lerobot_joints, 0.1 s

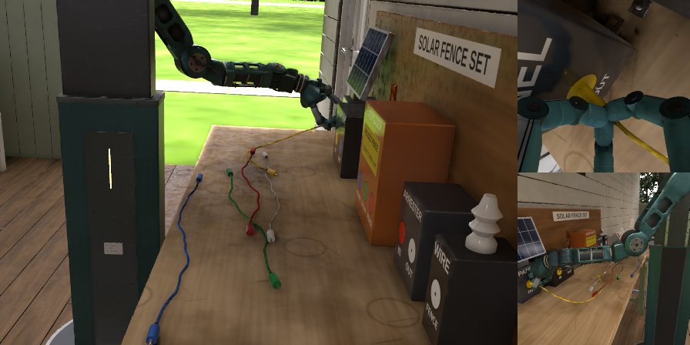R joints 68 27 60 117 26 67, 240 -602 74, -2 -59 -81, 3 81 -59, 0, tips 0 -5 134, 9 5 139, -9 5 139. Torso joints 759. Base. Camera -1440 -302 469, 95 -4 -32, -3 -100 5
{"j1.pos": 68.0, "j2.pos": 27.2, "j3.pos": 59.8, "j4.pos": 117.0, "j5.pos": 26.4, "j6.pos": 66.9, "grip.pos": 0, "thumb_x.pos": 0.0, "thumb_y.pos": -4.5, "thumb_z.pos": 133.7, "index_x.pos": 8.7, "index_y.pos": 5.0, "index_z.pos": 138.7, "middle_x.pos": -8.6, "middle_y.pos": 5.0, "middle_z.pos": 138.8, "t1.pos": 758.6, "forward.pos": 0.0, "left.pos": 0.0, "turn_left.pos": 0.0}

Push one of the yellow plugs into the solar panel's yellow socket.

{"j1.pos": 67.6, "j2.pos": 26.2, "j3.pos": 62.2, "j4.pos": 118.8, "j5.pos": 27.4, "j6.pos": 64.8, "grip.pos": 3, "thumb_x.pos": 0.0, "thumb_y.pos": 2.5, "thumb_z.pos": 127.7, "index_x.pos": -9.3, "index_y.pos": -6.0, "index_z.pos": 120.7, "middle_x.pos": 9.4, "middle_y.pos": -6.0, "middle_z.pos": 120.8, "t1.pos": 758.6, "forward.pos": 0.0, "left.pos": 0.0, "turn_left.pos": -0.1}
